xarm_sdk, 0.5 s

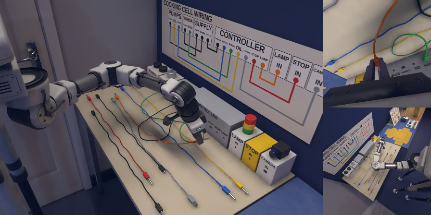R 738 -190 77, 33 -8 -94, 25 97 1, 13. Base. Camera 237 -749 715, 43 71 -56, 86 -52 0
arm.set_servo_cartesian([738.2, -189.9, 77.0, 179.6, 19.6, 165.4])
arm.set_gripper_position(100)
base.move(0.0, 0.0, 0.0)

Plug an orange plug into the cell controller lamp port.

arm.set_servo_cartesian([785.0, -194.2, 57.4, 179.7, 19.9, 179.6])
arm.set_gripper_position(0)
